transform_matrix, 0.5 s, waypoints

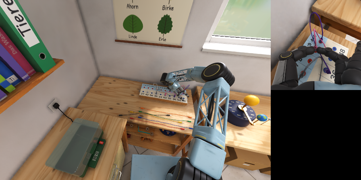R 869 -222 88, 18 -70 -69, -96 -27 2, 4, tips 0 -15 159, 30 126 156, 0 12 161, -30 126 155. Base. Camera 21 207 932, 70 4 -72, 5 -100 0
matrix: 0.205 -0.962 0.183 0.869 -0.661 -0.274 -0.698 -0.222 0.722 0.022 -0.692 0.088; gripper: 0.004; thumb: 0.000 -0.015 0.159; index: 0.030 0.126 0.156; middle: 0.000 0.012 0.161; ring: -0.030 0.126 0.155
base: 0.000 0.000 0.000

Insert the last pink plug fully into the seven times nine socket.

matrix: 0.223 -0.959 0.177 0.869 -0.640 -0.281 -0.715 -0.222 0.735 0.046 -0.676 0.079; gripper: 0.000; thumb: 0.000 0.000 0.148; index: 0.030 0.126 0.155; middle: 0.000 -0.012 0.145; ring: -0.030 0.125 0.156
